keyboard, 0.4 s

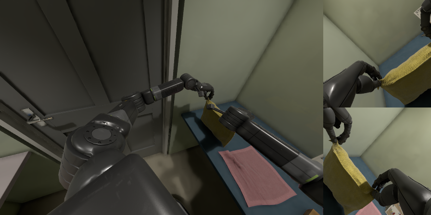R 382 437 355, 33 94 14, 71 -34 62, 1, tips 16 41 123, 24 58 125, 7 55 126, -11 43 56, -22 42 51. L 299 439 561, 32 94 13, -90 34 -28, 0, tips 16 -48 124, 25 -63 127, 6 -64 125, -10 -43 56, -22 -42 51. Base. Head 48 43. Camera 689, 0 68 73, 100 0 0

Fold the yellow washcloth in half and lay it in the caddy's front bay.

R> d42 r9 s80 i1 q3 x1 L> d22 r11 s90 i1 q3 x1 thumb 0 -1 0
